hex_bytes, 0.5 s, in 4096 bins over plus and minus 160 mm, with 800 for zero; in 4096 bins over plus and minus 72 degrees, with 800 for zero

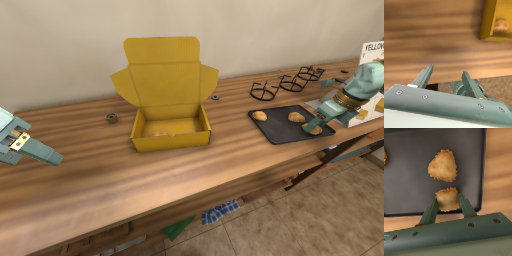R 465 341 350, -4 99 12, 94 0 33, 49. L -296 207 129, -2 99 17, 100 3 -2, 70. Base. Camera 367, 0 70 71, 100 0 0

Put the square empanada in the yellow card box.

8567FB5A48008008009658008008008008008005D9800800800
